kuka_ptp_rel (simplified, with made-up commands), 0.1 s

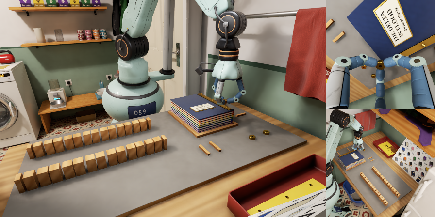R joints -25 21 109 -6 42 -87, 402 192 107, 1 0 -100, -44 90 0, 15, tips 0 -16 132, 13 8 132, -13 7 132. Torso joints 256. Base. Camera 884 -243 363, -84 36 -40, 41 91 -4

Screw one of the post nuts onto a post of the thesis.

PTP_REL {A1 -1.30, A2 -0.88, A3 1.81, A4 -0.48, A5 -0.65, A6 -10.33}
GRIP(0.2)
